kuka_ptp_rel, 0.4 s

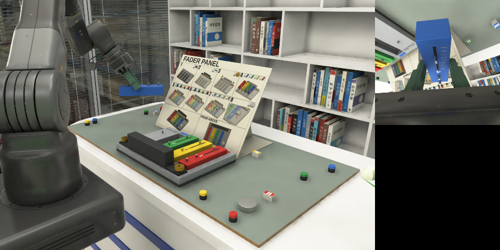R joints -55 52 76 -40 60 -67, 540 382 185, 45 -33 -83, 58 82 -1, 39. Torso joints 449. Base. Camera -122 -640 465, 63 70 -34, 74 -67 -1

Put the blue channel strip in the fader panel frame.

PTP_REL {A1 6.36, A2 3.18, A3 -9.34, A4 15.36, A5 21.48, A6 22.39}
GRIP(0.0)
